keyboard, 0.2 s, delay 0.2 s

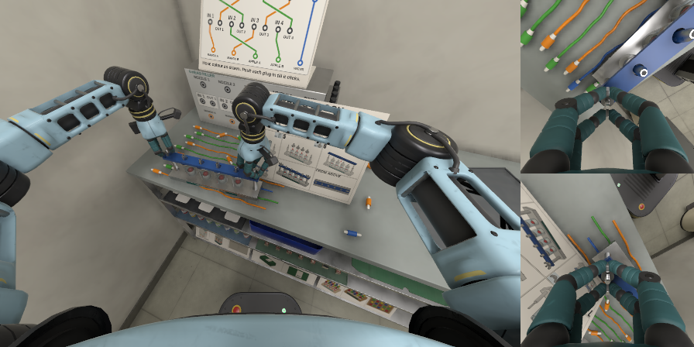R -17 429 346, 0 100 0, -80 0 -60, 0, tips 19 -6 130, 19 7 131, -19 7 131, -19 -6 130. L -317 428 432, 0 100 0, 50 0 -87, 0, tips 19 7 130, 19 -6 131, -19 -7 131, -19 7 131. Base. Head 0 52. Camera 555, 0 79 61, 100 0 0

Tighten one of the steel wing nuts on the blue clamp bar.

R> r7 e2 thumb 0 -15 7 index 0 24 13 middle 0 24 13 ring 0 -22 12 L> d1 r7 e2 thumb 0 14 6 index 0 -23 13 middle 0 -24 14 ring 0 24 15
